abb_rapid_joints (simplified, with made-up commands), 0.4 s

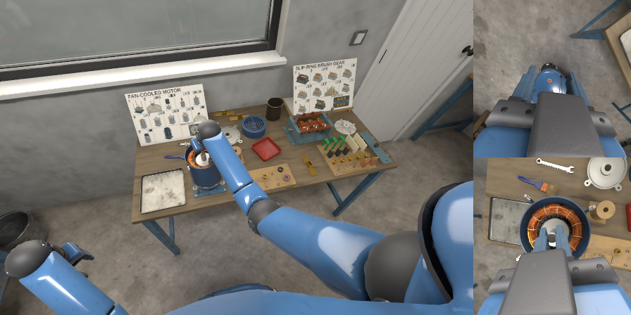R joints -20 32 76 0 -78 0, 690 5 274, 46 17 -87, 34 -94 0, 17. L joints 42 -6 122 0 -107 0, 336 442 223, 12 12 -99, 67 -75 -1, 58. Torso joints 835. Base. Head -13 53. Camera 108 -16 953, 59 -13 -80, -22 -98 0
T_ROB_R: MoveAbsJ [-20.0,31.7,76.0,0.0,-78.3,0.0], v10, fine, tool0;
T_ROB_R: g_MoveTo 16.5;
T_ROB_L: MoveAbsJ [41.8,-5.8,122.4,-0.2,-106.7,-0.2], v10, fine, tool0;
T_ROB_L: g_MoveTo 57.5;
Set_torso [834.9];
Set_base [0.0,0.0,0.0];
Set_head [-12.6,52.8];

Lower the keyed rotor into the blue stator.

T_ROB_R: MoveAbsJ [-20.1,30.8,77.1,-0.3,-77.8,0.1], v20, fine, tool0;
T_ROB_R: g_MoveTo 0.0;
T_ROB_L: MoveAbsJ [42.1,-6.1,122.7,-0.1,-106.6,-0.4], v10, fine, tool0;
Set_torso [835.8];
Set_base [0.1,-0.2,0.0];
Set_head [-12.5,52.7];
